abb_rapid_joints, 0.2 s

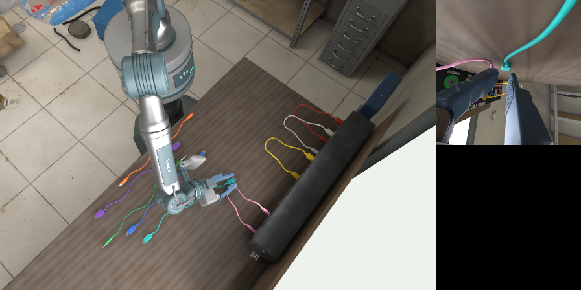R joints 50 68 75 -123 -77 46, 555 -318 33, 44 74 -50, -80 58 16, 21. Torso joints 258. Base. Camera 658 -609 1067, -18 34 -92, 87 50 1
MoveAbsJ [50.5,68.1,75.1,-123.2,-76.5,45.6], vmax, fine, tool0;
g_MoveTo 21.1;
Set_torso [257.5];
Set_base [0.0,0.0,0.0];

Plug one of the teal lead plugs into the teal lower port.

MoveAbsJ [50.4,70.1,73.7,-123.1,-76.3,45.0], vmax, fine, tool0;
Set_base [-0.1,0.0,0.0];
